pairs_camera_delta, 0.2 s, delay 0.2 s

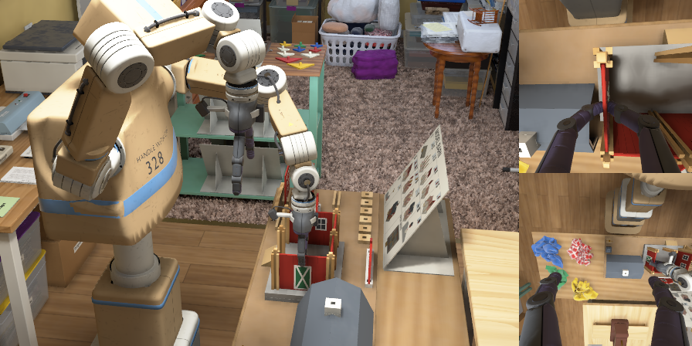R -30 -8 1416, 1 89 46, 16 -46 87, 126, tips 0 -74 146, 0 74 147. L 109 220 1857, 1 92 40, 15 -40 90, 0, tips 0 9 145, 0 -7 146. Base. Camera 1181, -1 -89 -46

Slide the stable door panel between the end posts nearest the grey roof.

R: position x=+1 y=+0 z=+0 rotation rx=-0.1 ry=+0.0 rz=+0.0 | L: position x=+0 y=+2 z=+2 rotation rx=+0.1 ry=-0.1 rz=+0.1 grip=+16 thumb thumb_x=+0 thumb_y=+12 thumb_z=+0 index index_x=+0 index_y=-12 index_z=+0 | base forward=+0 left=+0 turn_left=+0.0
